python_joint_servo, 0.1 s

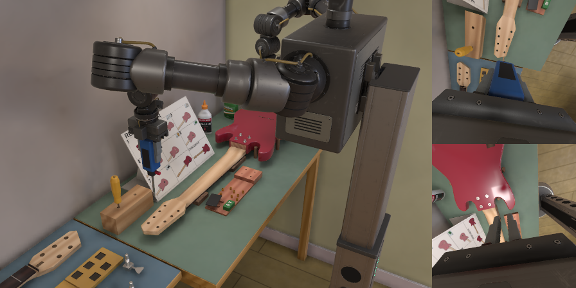R joints 104 54 -116 131 -74 -3 76, 390 -340 294, 0 0 -100, -100 1 0, 16. L joints 105 39 -115 114 -72 5 73, 480 281 315, 0 0 -100, -100 0 0, 42. Torso joints 937. Base. Camera -230 1084 951, 45 -75 -49, -86 -51 -1
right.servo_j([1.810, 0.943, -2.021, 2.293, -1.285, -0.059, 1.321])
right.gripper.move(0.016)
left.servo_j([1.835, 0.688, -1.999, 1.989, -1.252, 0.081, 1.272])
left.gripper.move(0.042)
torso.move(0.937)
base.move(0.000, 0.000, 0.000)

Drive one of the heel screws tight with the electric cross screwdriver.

right.servo_j([1.810, 0.943, -2.021, 2.294, -1.285, -0.060, 1.322])
right.gripper.move(0.015)
left.servo_j([1.836, 0.688, -1.999, 1.990, -1.253, 0.082, 1.272])
left.gripper.move(0.032)
